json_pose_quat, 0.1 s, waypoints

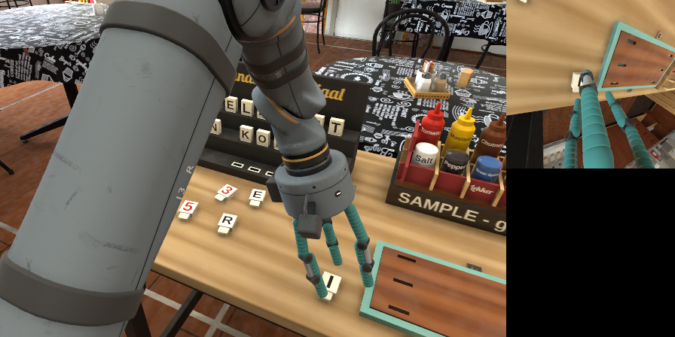R 539 -224 49, -3 -37 -93, 83 -53 18, 66. Base. Camera 153 -252 511, 74 35 -58, 43 -90 1
{"arm": {"position": [0.539, -0.224, 0.049], "rotation": [0.161, 0.869, 0.457, -0.104], "gripper": 0.066}, "base": [0.000, 0.000, 0.000]}

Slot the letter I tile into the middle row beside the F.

{"arm": {"position": [0.540, -0.223, 0.050], "rotation": [0.151, 0.908, 0.369, -0.128], "gripper": 0.044}}
